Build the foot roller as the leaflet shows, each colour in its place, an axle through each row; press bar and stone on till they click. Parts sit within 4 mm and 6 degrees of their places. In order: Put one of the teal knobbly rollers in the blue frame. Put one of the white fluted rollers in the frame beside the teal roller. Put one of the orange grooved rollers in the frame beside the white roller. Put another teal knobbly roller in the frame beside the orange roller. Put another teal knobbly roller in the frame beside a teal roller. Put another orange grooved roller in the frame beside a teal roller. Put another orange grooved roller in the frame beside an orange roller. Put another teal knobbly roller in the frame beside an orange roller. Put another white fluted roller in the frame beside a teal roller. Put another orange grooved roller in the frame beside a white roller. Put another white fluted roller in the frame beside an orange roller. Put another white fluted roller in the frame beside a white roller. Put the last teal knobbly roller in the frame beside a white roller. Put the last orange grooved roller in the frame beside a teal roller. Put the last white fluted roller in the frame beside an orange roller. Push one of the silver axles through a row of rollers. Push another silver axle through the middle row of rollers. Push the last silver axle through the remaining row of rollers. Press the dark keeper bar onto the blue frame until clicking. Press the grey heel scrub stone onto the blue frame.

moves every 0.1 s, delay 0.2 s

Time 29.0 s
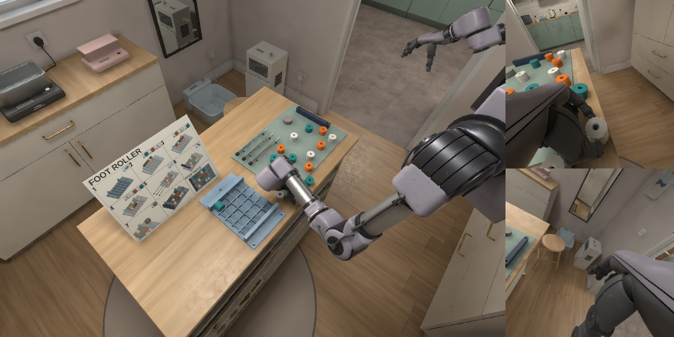C555 R665660496500600500450500586096t515488623i526605624m505606625r484606622l460602603e741573439 L545742387528593475443495418019t515478625i522431626m505457574r489460566l473462559e565682319

Lm500500497r500500497l500500497
Lt502489498m500500497r500500497l500500498
Lm500500497l500500498
Lt503489498m500500497r500500497l500500498
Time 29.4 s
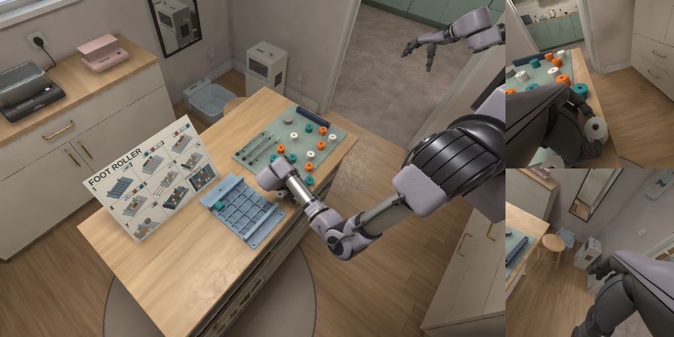C555 R665660496500600500450500586096t515488623i526605624m505606625r484606622l460602603e741573439 L545742387528593475443495418017t514476624i522432625m505457570r489460562l473462556e565682319

hold
L500499500m500500497r500499497l500499498
L500494500
L499487502501500501500m500500497r500499498l500499498
